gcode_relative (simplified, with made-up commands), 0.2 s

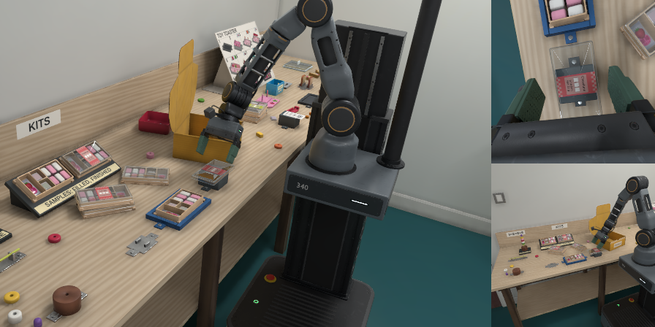R 245 -308 100, 58 -3 -81, -5 -100 1, 88. Base. Camera 1515 235 747, -85 -30 -43, -38 92 11

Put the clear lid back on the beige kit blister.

G91 G1 X-0.9 Y-0.1 Z0.3
